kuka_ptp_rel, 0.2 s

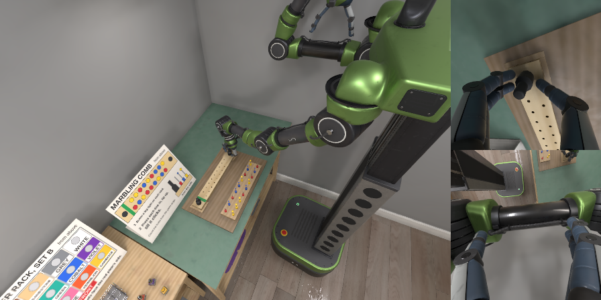R joints 0 79 130 0 112 0, 260 -220 1525, 0 0 -100, 100 0 0, 126, tips 0 -75 146, 12 74 147, -12 74 147. L joints -16 37 42 -1 -107 -3, 621 68 852, 19 -7 -98, -93 31 -20, 33, tips 0 25 145, 12 -25 146, -12 -26 146. Torso joints 726. Base. Camera 77 759 1898, 42 -50 -76, -83 -55 -9

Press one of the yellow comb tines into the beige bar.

L: PTP_REL {A1 -0.03, A2 0.14, A3 -0.26, A4 0.24, A5 0.02, A6 0.51}
L: GRIP(34.2)
L: SET_thumb({thumb_x 0.0, thumb_y 0.6, thumb_z 1.1})
L: SET_middle({middle_x 0.0, middle_y 1.7, middle_z 1.0})
